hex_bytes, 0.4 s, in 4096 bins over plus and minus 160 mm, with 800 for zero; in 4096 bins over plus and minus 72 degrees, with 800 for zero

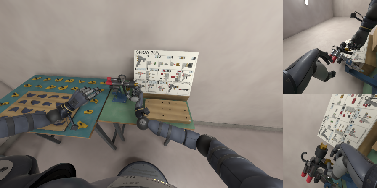R -76 414 418, -77 -31 56, 58 0 81, 12, tips 17 28 106, 18 66 108, 7 44 74, -10 40 66, -21 39 60. L -260 403 375, 49 26 83, -62 78 12, 30, tips 15 -25 125, 24 -70 125, 6 -69 126, -10 -40 66, -21 -40 59. Base. Camera 1393, 0 74 67, 100 0 0

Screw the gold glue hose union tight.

7FD7E3822806800802D837F67E580080081B8008008008008008008008008008007FD8087FF800800800B1B8008008008008008008008008008008008008008008007FF8007FF
